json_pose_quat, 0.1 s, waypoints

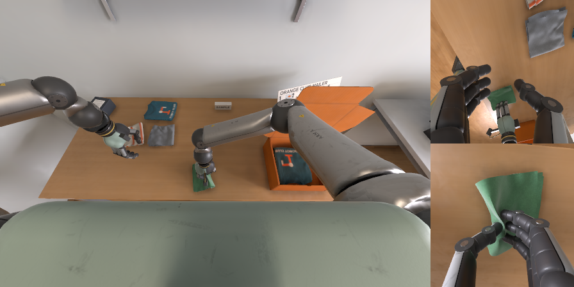R 363 51 874, -1 0 -100, -14 99 0, 2, tips 0 -8 143, 23 6 145, 0 12 147, -23 5 145. L 414 351 1073, 8 -9 -99, 94 -33 11, 39, tips 0 29 145, 23 -27 147, 0 -27 147, -23 -27 147. Base. Head 0 60. Camera 121 3 1620, 49 0 -87, 0 -100 0
{"right": {"position": [0.363, 0.051, 0.874], "rotation": [0.003, 0.070, -0.998, 0.000], "gripper": 0.002, "thumb": [0.000, -0.008, 0.143], "index": [0.023, 0.006, 0.145], "middle": [0.000, 0.012, 0.147], "ring": [-0.023, 0.005, 0.145]}, "left": {"position": [0.414, 0.351, 1.073], "rotation": [0.061, 0.817, 0.574, 0.008], "gripper": 0.039, "thumb": [0.000, 0.029, 0.145], "index": [0.023, -0.027, 0.147], "middle": [0.000, -0.027, 0.147], "ring": [-0.023, -0.027, 0.147]}, "base": [0.000, 0.000, 0.000], "head": [0.001, 1.051]}

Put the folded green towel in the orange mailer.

{"right": {"position": [0.363, 0.049, 0.866], "rotation": [0.002, 0.066, -0.998, -0.005], "gripper": 0.000, "thumb": [0.000, -0.001, 0.140], "index": [0.023, 0.004, 0.145], "middle": [0.000, 0.004, 0.144], "ring": [-0.023, 0.005, 0.144]}, "left": {"position": [0.414, 0.352, 1.073], "gripper": 0.038}, "head": [-0.002, 1.050]}
